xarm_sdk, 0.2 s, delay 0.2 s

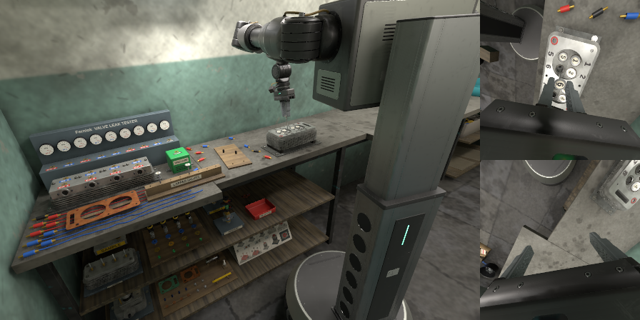R 450 -261 1102, 0 0 -100, 48 88 0, 110. L 503 100 982, -20 -5 -98, 94 25 -21, 22. Base. Camera -598 596 1341, 87 -19 -45, -24 -97 -6
right.set_servo_cartesian([450.1, -260.8, 1102.3, 180.0, -0.2, 151.5])
right.set_gripper_position(850)
left.set_servo_cartesian([503.3, 100.2, 981.6, -167.9, -0.3, 104.9])
left.set_gripper_position(172)
base.move(0.0, 0.0, 0.0)

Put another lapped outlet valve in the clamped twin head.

right.set_servo_cartesian([450.1, -260.5, 1102.4, 180.0, -0.2, 151.5])
left.set_servo_cartesian([497.1, 98.9, 954.0, -168.0, 0.2, 104.9])
left.set_gripper_position(2)
base.move(0.1, 0.0, 0.0)
